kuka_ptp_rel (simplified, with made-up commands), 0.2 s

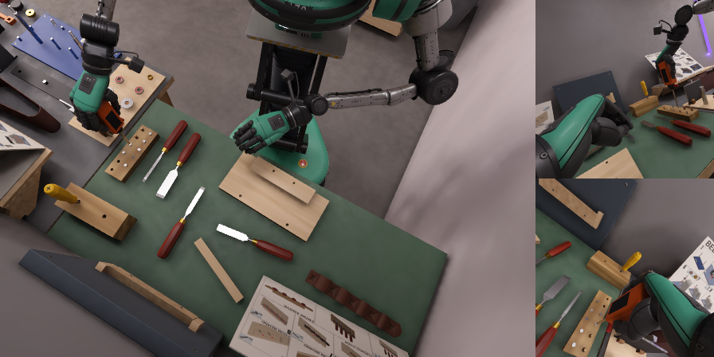R joints -24 60 27 127 42 -69 38, 418 -405 1006, 9 -1 -100, 96 -26 9, 36, tips 13 16 124, 19 66 125, 3 67 126, -13 64 122, -28 61 109. L joints 15 40 -60 124 -20 -20 70, 354 -82 958, 30 -66 -69, -66 38 -64, 0, tips 13 -49 121, 22 -49 125, 3 -49 124, -13 -51 122, -28 -53 110. Torso joints 336. Base. Camera 714 62 1732, -33 -5 -94, -25 97 4

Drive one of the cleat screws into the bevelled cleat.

R: PTP_REL {A1 0.54, A2 0.42, A3 1.00, A4 0.23, A5 1.21, A6 -1.18, A7 -0.30}
R: GRIP(20.8)
